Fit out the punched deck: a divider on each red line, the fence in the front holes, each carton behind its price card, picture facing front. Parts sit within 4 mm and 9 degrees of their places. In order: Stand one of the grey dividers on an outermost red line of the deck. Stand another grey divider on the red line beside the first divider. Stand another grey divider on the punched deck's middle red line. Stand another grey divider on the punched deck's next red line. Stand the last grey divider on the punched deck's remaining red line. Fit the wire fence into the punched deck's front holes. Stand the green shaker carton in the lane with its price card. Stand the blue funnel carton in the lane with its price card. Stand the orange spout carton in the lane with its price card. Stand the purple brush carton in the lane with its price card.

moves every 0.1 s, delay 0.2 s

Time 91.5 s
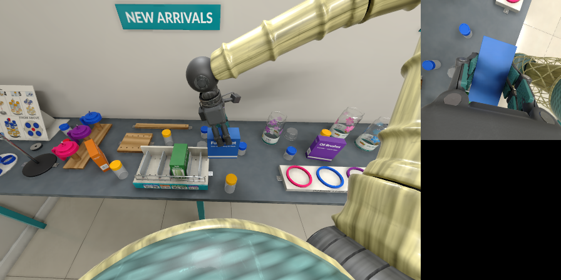C547 R516599353530595500499500400057e606491340

R471496501500482501500e478499509
R470496502500482501500e479501510
R470496502500481500500e477501509
R470497501500481500500e477500508
R470497501500482500500e478500507
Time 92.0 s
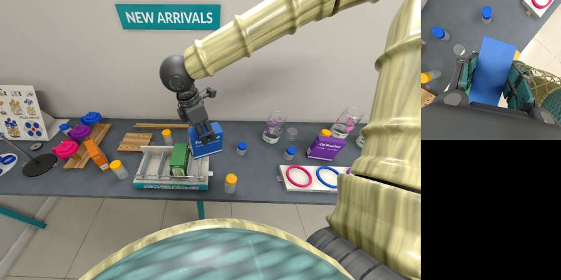C547 R498597354527596510537500407057e592489345

R470497501500482500500e478501508
R470498502500482501500
R470498502500482501500
R470499501500482500500
R470499501501481500500e480505507
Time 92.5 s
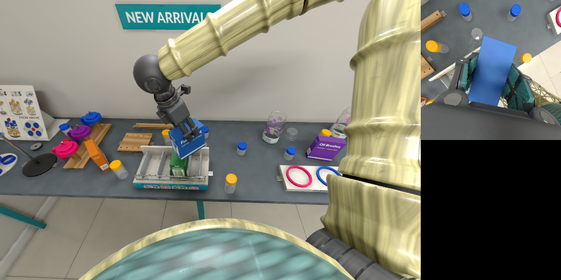C547 R482595355522596519567499425057e579489349

R470500501501482500500e482507509
R470501501500482501500
R470501501500482501500
R470502501500482500500
R470503501500481500500e481509508
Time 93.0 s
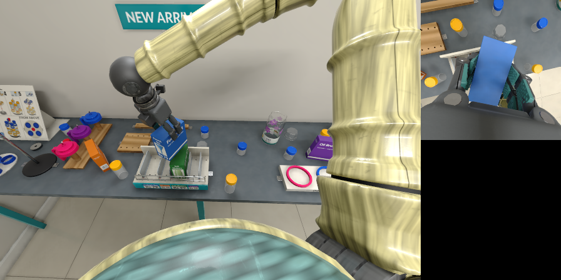C547 R465595355514596525588499453057e568492353

R469507501500481500500e481512510
R466510502500482501500e477513510
R466517502500484501500e474515510
R468527501500487500500e472518511
R477529501500491500500e476518510
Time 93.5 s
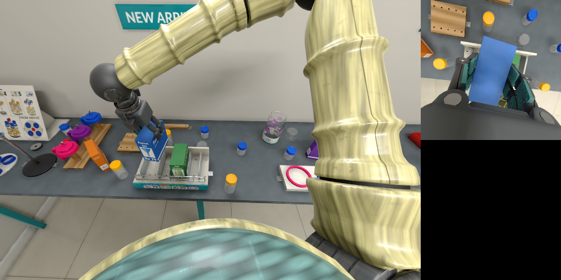C547 R448599357505596528599499486057e556497357

R489523501e486513507
R497514500501499501500
hold
R500501499
R500500499
